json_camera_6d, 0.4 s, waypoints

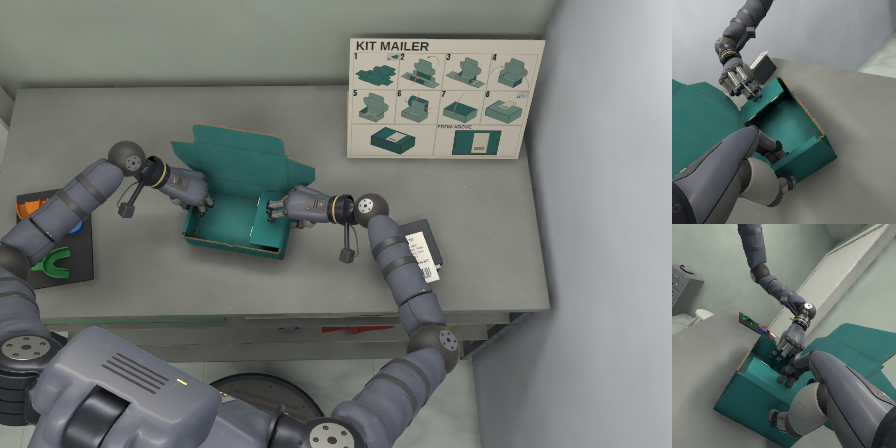R -117 -8 1335, -50 21 84, -84 -35 -42, 38, tips 15 20 125, 24 72 125, 6 73 125, -10 40 66, -21 39 60. L -319 -34 1379, 1 35 94, -99 -15 7, 3, tips 15 -33 124, 23 -51 124, 6 -51 124, -10 -43 56, -22 -41 51. Base. Camera 1314, 1 -36 -93
{"right": {"position": [-0.117, -0.008, 1.335], "rotation": [-0.206, 0.912, -0.356, -0.839, -0.352, -0.416], "gripper": 0.038, "thumb": [0.015, 0.020, 0.125], "index": [0.024, 0.072, 0.125], "middle": [0.006, 0.073, 0.125], "ring": [-0.010, 0.040, 0.066], "little": [-0.021, 0.039, 0.060]}, "left": {"position": [-0.319, -0.034, 1.379], "rotation": [-0.163, 0.924, -0.347, -0.987, -0.149, 0.066], "gripper": 0.003, "thumb": [0.015, -0.033, 0.124], "index": [0.023, -0.051, 0.124], "middle": [0.006, -0.051, 0.124], "ring": [-0.010, -0.043, 0.056], "little": [-0.022, -0.041, 0.051]}, "base": [0.000, 0.000, 0.000]}

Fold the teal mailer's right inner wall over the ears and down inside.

{"right": {"position": [-0.118, -0.007, 1.344], "rotation": [-0.206, 0.910, -0.359, -0.849, -0.349, -0.397], "gripper": 0.044, "thumb": [0.015, 0.016, 0.125], "index": [0.024, 0.077, 0.125], "middle": [0.006, 0.078, 0.126], "ring": [-0.010, 0.040, 0.066], "little": [-0.021, 0.039, 0.060]}, "left": {"position": [-0.322, -0.028, 1.390], "rotation": [-0.161, 0.918, -0.361, -0.987, -0.147, 0.066], "gripper": 0.000, "thumb": [0.020, -0.072, 0.105], "index": [0.020, -0.036, 0.116], "middle": [0.005, -0.035, 0.114], "ring": [-0.010, -0.043, 0.056], "little": [-0.022, -0.042, 0.051]}, "base": [0.000, 0.000, 0.000]}
